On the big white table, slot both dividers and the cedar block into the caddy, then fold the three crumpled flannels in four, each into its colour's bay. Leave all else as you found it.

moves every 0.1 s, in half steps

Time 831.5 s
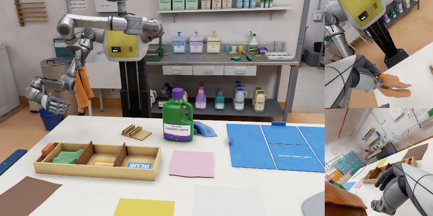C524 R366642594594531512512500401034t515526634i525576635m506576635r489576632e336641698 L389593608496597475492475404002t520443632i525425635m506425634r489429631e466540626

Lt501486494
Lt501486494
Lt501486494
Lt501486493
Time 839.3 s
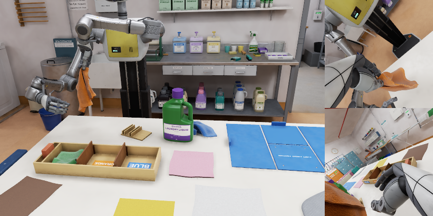C524 R366642594594531512512500401034t515526634i525576635m506576635r489576632e336641698 L394593609467591473501472404002t520444632i525426635m506425634r489429631e490546622

Lt501486493
Lt501486493
Lt501486494
Lt501485494
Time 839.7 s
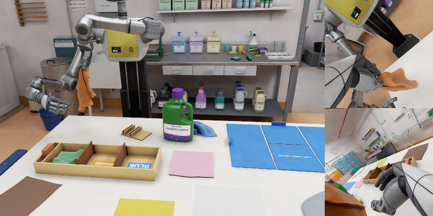C524 R367642594594531512512500401034t515526634i525576635m506576635r489576632e336641698 L394593609467591473501472404002t520444632i525426635m506425634r489429631e490546622

Lt501485493
Lt501486493
Lt501486493
Lt501486493
Lt501486493
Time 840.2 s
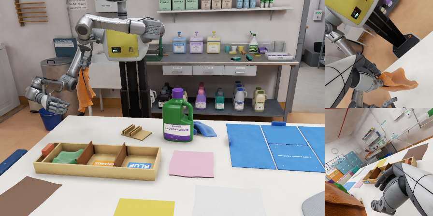C524 R367642594594531512512500401034t515526634i525576635m506576635r489576632e336641698 L394593609467591473501472404002t520444632i525426635m506425634r489429631e490546622

Lt501486493
Lt501486493
Lt501486493
Lt501486494
L502498504500498500500t501485494
L501498502504496498500t501485493
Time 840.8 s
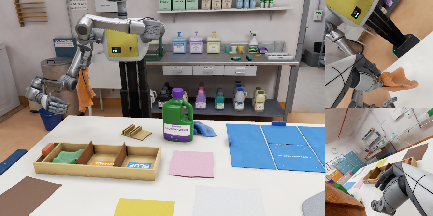C524 R367642594594531512512500401034t515526634i525576635m506576635r489576632e336641698 L394593609468591473502472404002t520443632i525426635m506425634r489429631e490546622

L498500501508492493500t501486493
L494500501512490489500t501486493
L491500500517486486500t501486493
L490500499519484485500t501486493
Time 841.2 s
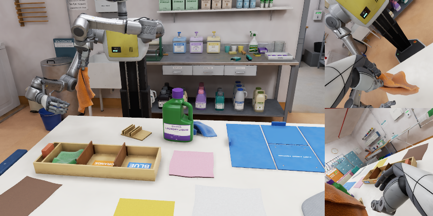C524 R367642594594531512512500401034t515526634i525576635m506576635r489576632e336641698 L393593609476595479506480402002t520443632i525426635m506425634r489429631e484545622

L490502499519482485500t501486494
L491502500519482485500t501486494
L493502499519484485500t501486494
L493502499519484485500t501486493
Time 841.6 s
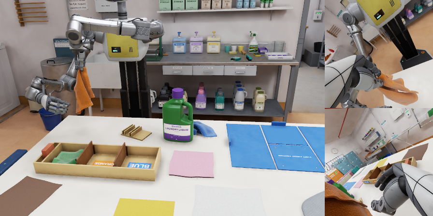C524 R367642594594531512512500401034t515526634i525576635m506576635r489576632e336641698 L390594608490599492518494402002t520443632i526426636m506425634r489429631e476546623

L493502499519484485500t501486493
L493502499517484486500t501486494
L494502501514488488500t501486494
L498502501510490493500t501486494
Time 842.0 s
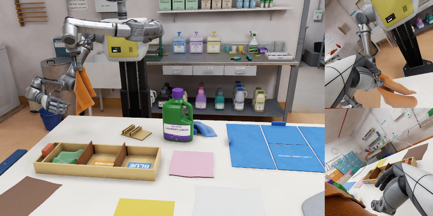C524 R366642594594531512512500401034t515526634i525576635m506576635r489576632e336641698 L389595608500600504528504404001t520442632i526425636m506425634r489429631e467548625

L501500502504494495500t501487493
Lt501487493e484494504
L504498503500500500500t501487493
Lt501486494
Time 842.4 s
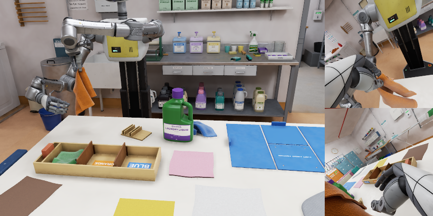C524 R367642594594531512512500401034t515526634i525576635m506576635r489576632e336641698 L389595608501600505530505405002t520443632i526426635m506425634r489429631e466547625

Lt501486494
Lt501486494
Lt501486494
Lt501486494
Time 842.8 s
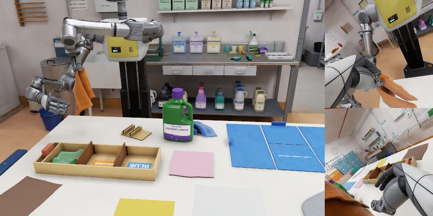C524 R366642594594531512512500401034t515526634i525576635m506576635r489576632e336641698 L389595608501600505530505405001t520442632i526425636m506425634r489429631e466547625

Lt501486493
Lt501487493
Lt501487493m500502500
Lt501486493
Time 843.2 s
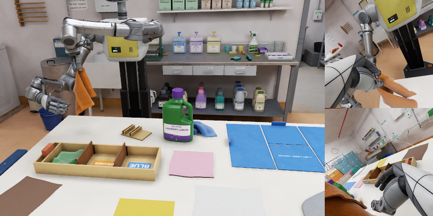C524 R366642594594531512512500401034t515526634i525576635m506576635r489576632e336641698 L389595608501600505530505405002t520443632i526426635m506425634r489429631e466547625

Lt501486494
Lt501486494
Lt501486493
Lt501486493
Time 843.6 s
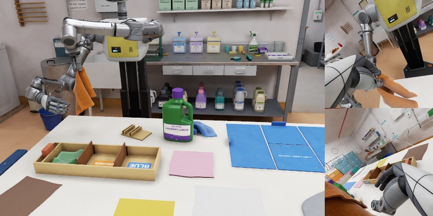C524 R366642594594531512512500401034t515526634i525576635m506576635r489576632e336641698 L389595608501600505530505405001t520443632i526426636m506425634r489429631e466547625

Lt501486493
Lt501486493
Lt501486493
Lt501486493
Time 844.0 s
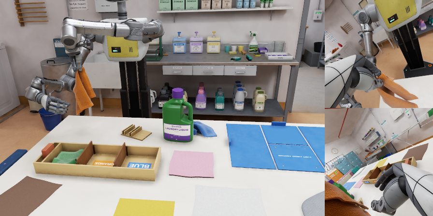C524 R366642594594531512512500401034t515526634i525576635m506576635r489576632e336641698 L389595608501600505530505405002t520443632i526426635m506425634r489429631e466547625

Lt501486493
Lt501486493
Lt501486494
Lt501486494
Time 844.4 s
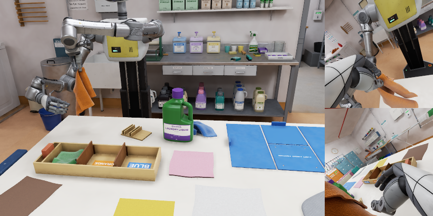C524 R366642594594531512512500401034t515526634i525576635m506576635r489576632e336641698 L389595608501600505530505405002t520443632i526426635m506426634r489429631e466547625

Lt501486494
Lt501486493
Lt501486493
Lt501486493
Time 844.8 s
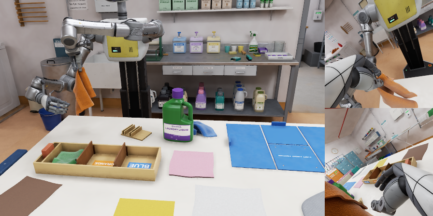C524 R366642594594531512512500401034t515526634i525576635m506576635r489576632e336641698 L389595608501600505530505405001t520443632i526426636m506426634r489429631e466547625

Lt501486493
Lt501486493
Lt501486493
Lt501486493
Lt501486493
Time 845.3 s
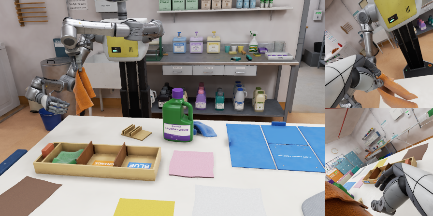C524 R366642594594531512512500401034t515526634i525576635m506576635r489576632e336641698 L389595608501600505530505405002t520443632i526426635m506426634r489429631e466547625

Lt501486493
Lt501486494
Lt501486494
Lt501486494
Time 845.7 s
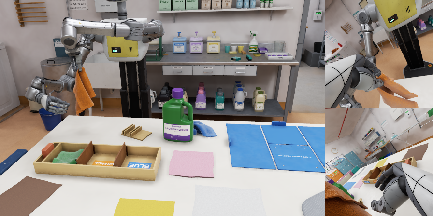C524 R366642594594531512512500401034t515526634i525576635m506576635r489576632e336641698 L389595608501600505530505405001t520443632i526426636m506426634r489429631e466547625

Lt501486493
Lt501486493
Lt501486493
Lt501486493
Lt501486493
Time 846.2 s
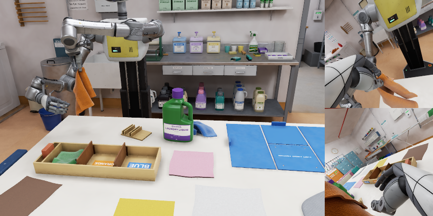C524 R366642594594531512512500401034t515526634i525576635m506576635r489576632e336641698 L389595608501600505530505405001t520443632i526426636m506426634r489429631e466547625

Lt501486493
Lt501486493
Lt501486493
Lt501486493
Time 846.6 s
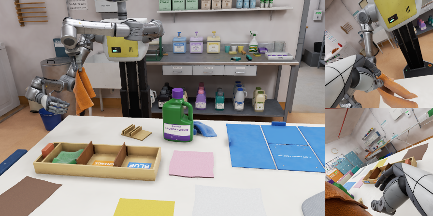C524 R366642594594531512512500401034t515526634i525576635m506576635r489576632e336641698 L389595608501600505530505405002t520443632i526426635m506426634r489429631e466547625

Lt501486494
Lt501486494
Lt501486494
R502496504t500502500i500498500m500498500r500498500 L503496505500498500500t501486493
R502496508501502502500t500504499m500499500 L503496505500490500500t501486493
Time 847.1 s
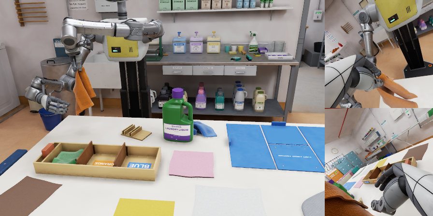C524 R366642594594531512512500401032t515527634i525575635m506575635r489575632e336641698 L388595608501600505531505405001t520443632i526426636m506425634r489429631e466547625

R499494514501506502500t500501500i499500500m500500501r500499500 L504498503498478501500t501486493
R498492522499510503500t500502500i500499500m500500501 L505498502497462499500t501486493
R496488527499514503500t500508498i499495499m500498499 L505498504496452500500t501486493
R496486530500516504500t500499500i500501500m500499499 L506498506496446500500t501486493e565486490
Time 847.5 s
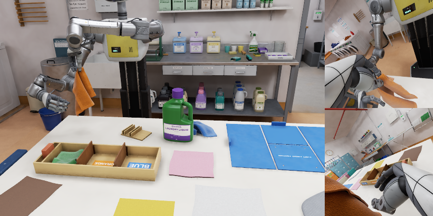C524 R365640598594533504504500400025t516532633i524572635m506574635r489575632e336644704 L388595608500600503556502417002t520443632i526426635m506425634r489429631e475546623

R494486531502516504500t500498501i500500501m500499500 L505498504496442500500t501486493e564480493
R494488531502514504500i501502501 L504496503496442502500t501486493
R494488531501514502500 L502498504496442502500t501486494
R494488531499516503500 L504498503498442501500t501486494e550464505
